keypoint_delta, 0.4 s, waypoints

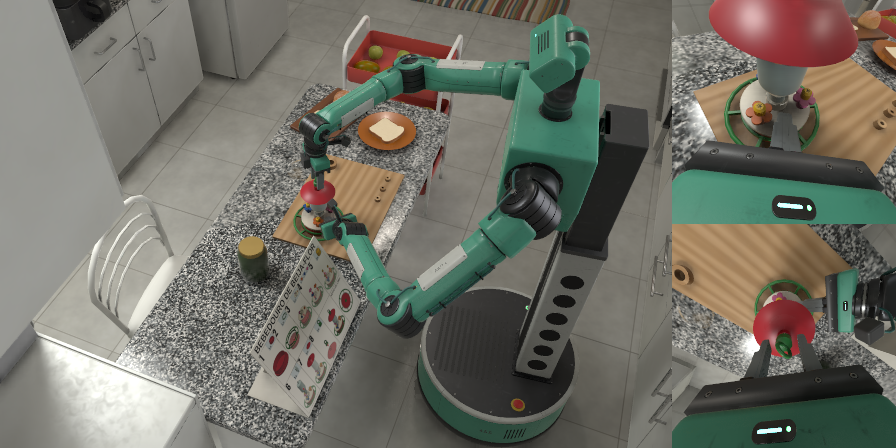R -79 1432 1438, -1 100 1, 38 1 -92, 39. L -47 1585 1408, -35 55 76, 90 0 43, 0. Base. Camera 1647, -1 75 66, 100 1 0

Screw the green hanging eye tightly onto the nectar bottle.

R498501500517500465485500537 L500512500507507498499507494 B500500500
